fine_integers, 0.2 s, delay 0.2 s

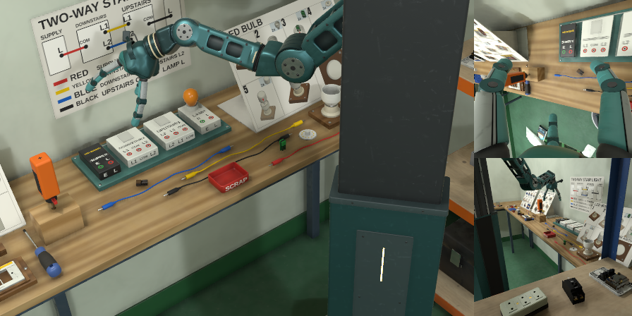R 73 661 277, -14 48 -87, 24 -83 -50, 143, tips 0 -81 155, 66 38 156, -71 41 154. Base. Camera -1312 -44 1240, 76 23 -61, 25 -97 -6
7330,66139,27750,-25941,-3664,1022,14269,0,-8111,15453,6606,3814,15577,-7062,4077,15392,0,0,0

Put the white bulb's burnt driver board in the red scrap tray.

7328,66160,27338,-25942,-3663,1024,14780,0,-8383,15225,7297,4169,15222,-7350,4254,15247,-8,0,2
